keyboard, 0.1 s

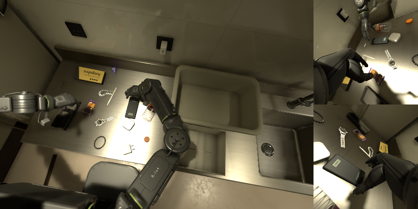R -90 794 359, 1 100 -1, -96 1 28, 81, tips 13 -7 104, 18 86 105, 3 86 105, -10 86 102, -24 85 87. L -365 693 258, 0 100 -1, -76 0 -65, 11, tips 13 -23 104, 13 -56 106, 5 -36 62, -8 -34 55, -18 -33 50. Base. Camera 1666, 4 92 38, 100 -5 0

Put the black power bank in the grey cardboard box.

R> a1 w1
